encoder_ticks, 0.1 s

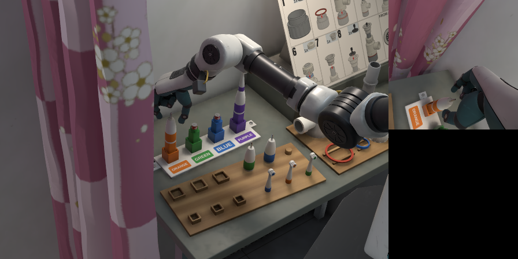R joints 38 20 57 -146 65 149, 631 -254 944, 0 1 -100, 95 31 1, 24, tips 15 20 124, 15 73 125, 6 44 74, -10 40 65, -22 39 59. Torso joints 444. Base. Camera -25 711 1930, 39 -64 -66, -84 -55 4
2486,2272,2702,388,2784,3739,24,15,20,124,15,73,125,6,44,74,-10,40,65,-22,39,59,444,0,0,2048

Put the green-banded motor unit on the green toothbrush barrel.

2491,2286,2751,393,2835,3759,24,14,20,124,16,73,125,6,44,73,-10,40,66,-21,39,60,444,0,0,2048
